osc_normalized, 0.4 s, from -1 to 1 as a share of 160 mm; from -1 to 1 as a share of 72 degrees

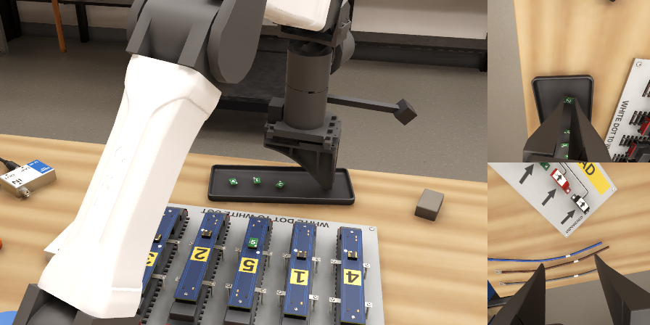R 399 -294 119, -2 2 -100, 2 100 2, 75. L 477 97 23, 2 0 -100, -99 11 -2, 14. Camera -162 121 436, 84 13 -53, 17 -99 1

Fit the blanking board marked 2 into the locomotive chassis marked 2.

[0.000, 0.000, 0.000, 0.000, 0.000, 0.000, -1.00, 0.022, -0.009, 0.102, -0.002, -0.006, 0.000, 0.90]
